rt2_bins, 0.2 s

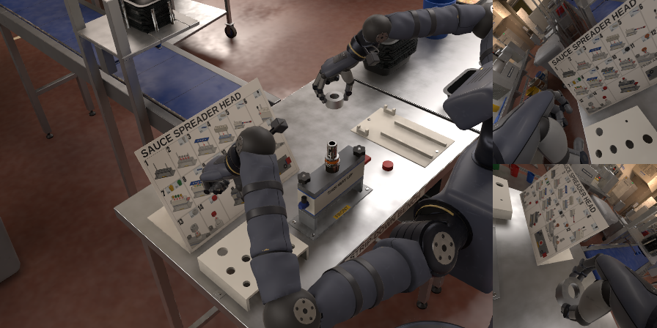R 531 -124 206, 1 -1 -100, 78 63 0, 44, tips 15 16 124, 24 75 125, 6 76 125, -10 43 56, -22 42 51. L 461 364 248, 0 0 -100, -100 -9 0, 29, tips 16 -16 107, 16 -78 108, 6 -43 74, -10 -40 66, -22 -39 60. Base. Camera -195 908 1070, 55 -51 -66, -73 -68 -9

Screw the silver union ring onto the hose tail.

0 108 157 141 128 128 146 178 128 128 128 128 128 128 128 128 128 128 128 128 128 128 128 128 128 128 128 128 128 176 128 128 128 128 128 128 128 128 128 128 128 128 128 128 128 128 128 128
